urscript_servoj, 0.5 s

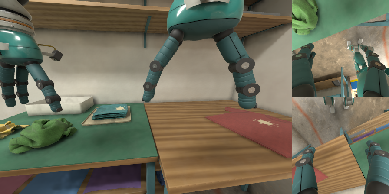R joints 119 41 -88 105 113 -78 -4, 370 4 249, 0 0 -100, 0 100 0, 126, tips 0 -75 146, 12 74 147, -12 74 147. L joints -68 118 79 120 -74 80 -48, 329 351 216, 0 0 -100, 0 -100 0, 126, tips 0 75 145, 12 -74 147, -12 -74 147. Torso joints 481. Base. Head 18 14. Camera 197 29 286, 92 29 -24, 30 -95 0
servoj([2.0771, 0.7127, -1.5283, 1.8384, 1.9655, -1.3646, -0.0776]) # right
rq_move(0) # right
set_thumb([0.000, -0.075, 0.146]) # right
set_index([0.012, 0.074, 0.147]) # right
set_middle([-0.012, 0.074, 0.147]) # right
servoj([-1.1785, 2.0645, 1.3750, 2.0922, -1.2856, 1.3876, -0.8326]) # left
rq_move(0) # left
set_thumb([0.000, 0.075, 0.145]) # left
set_index([0.012, -0.074, 0.147]) # left
set_middle([-0.012, -0.074, 0.147]) # left
set_torso([0.481])
set_base([0.000, 0.000, 0.0000])
set_head([0.3056, 0.2475])

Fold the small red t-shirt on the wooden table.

servoj([2.0775, 0.7149, -1.5277, 1.8389, 1.9659, -1.3649, -0.0787]) # right
servoj([-1.1772, 2.0660, 1.3754, 2.0935, -1.2858, 1.3884, -0.8294]) # left
set_base([0.075, -0.069, -0.0269])
